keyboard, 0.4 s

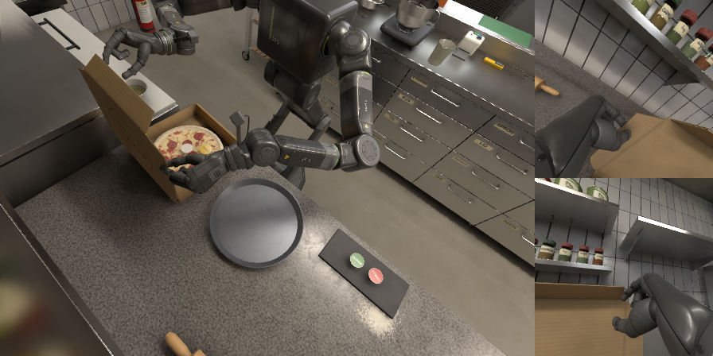R -326 438 563, -38 36 -85, -62 -78 -6, 20, tips 15 23 125, 15 71 126, 6 43 74, -9 40 66, -21 39 59. L -170 502 317, -91 29 28, 29 1 96, 0, tips 15 -41 124, 17 -52 125, 6 -45 63, -10 -42 56, -22 -42 51. Base. Camera 765, 10 85 52, 99 -12 0

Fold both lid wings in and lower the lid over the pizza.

R> a26 f10 w20 k2 q5 l15 x1 L> thumb 2 -1 0
